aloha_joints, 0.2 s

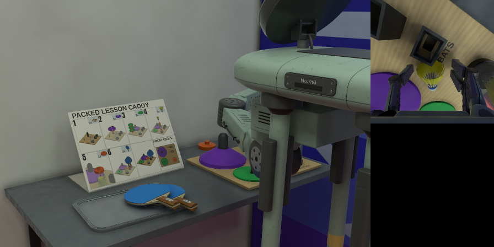R joints 18 96 92 54 84 94 -10, 697 -471 55, -1 3 -100, -89 -46 0, 84. Torso joints 606. Base. Camera -532 885 643, 77 -59 -26, -61 -80 0
[0.318, 1.678, 1.598, 0.940, 1.466, 1.639, -0.170, 0.70, 0.606, 0.000, 0.000, 0.000]

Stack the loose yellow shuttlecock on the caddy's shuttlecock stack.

[0.316, 1.675, 1.599, 0.943, 1.468, 1.635, -0.172, 0.70, 0.606, 0.000, 0.000, 0.000]
